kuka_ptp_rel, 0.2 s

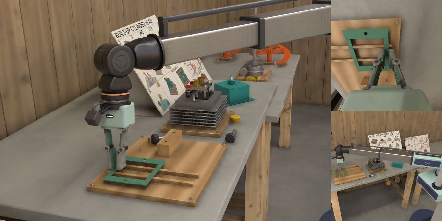R joints -53 88 269 269 5 -82 142, 647 829 25, 0 13 -99, 100 1 0, 10. Torso joints 604. Base. Camera 209 1633 446, 34 -88 -32, -94 -35 -4

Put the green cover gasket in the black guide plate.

PTP_REL {A1 0.01, A2 0.33, A3 -0.4, A4 -0.4, A5 0.01, A6 -0.31, A7 0.01}
GRIP(0.0)
